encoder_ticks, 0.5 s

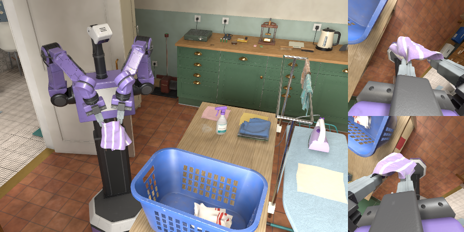R joints 169 -2 25 94 32 -83 38, 451 -40 1273, 1 20 -98, 14 -97 -20, 2. L joints 168 0 25 94 30 -84 35, 452 47 1272, -1 -20 -98, -21 -96 20, 3. Torso joints 841. Base. Camera 1664 -26 2032, -82 23 -53, 28 96 -1
3976,2022,2333,3123,2413,1106,2482,2,3961,2050,2337,3122,2391,1096,2444,3,841,0,0,2048

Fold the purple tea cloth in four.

3980,2022,2334,3127,2413,1108,2483,1,3966,2052,2336,3126,2391,1097,2447,2,841,-5,-1,2245
